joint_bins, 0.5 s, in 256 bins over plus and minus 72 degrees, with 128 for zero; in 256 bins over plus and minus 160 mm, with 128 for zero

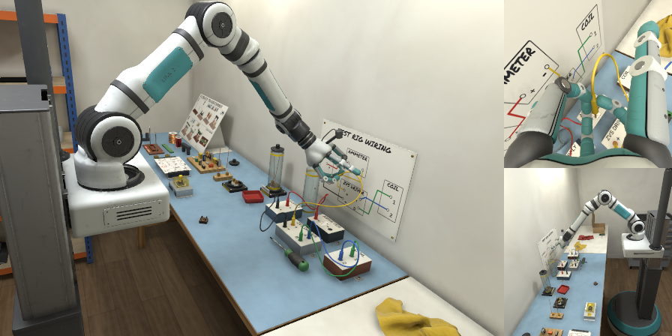R joints -10 41 96 -82 38 -80, 761 -28 243, 57 -51 -64, -67 17 -73, 5, tips 0 -2 132, 100 -32 140, 13 16 130, -6 5 131, -89 -29 145. Torso joints 784. Base. Camera -39 -802 665, 47 80 -36, 87 -48 7

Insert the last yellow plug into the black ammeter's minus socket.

131 155 120 88 137 176 2 128 128 128 128 128 128 128 128 128 128 128 128 128 128 128 128 128 128 128
